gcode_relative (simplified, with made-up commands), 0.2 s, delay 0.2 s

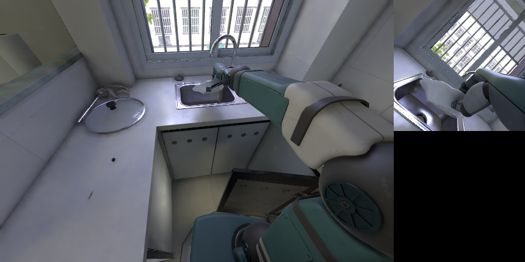R 622 156 989, 54 14 -83, 81 20 56, 0, tips 13 35 123, 22 47 125, 5 48 125. Base. Head 6 46. Camera 20 181 1272, 69 7 -72, 10 -100 0

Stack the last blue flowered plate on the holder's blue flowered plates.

G91 G1 X-12.7 Y-5.0 Z0.6 A0.0 B0.4 C-0.3 S0.0
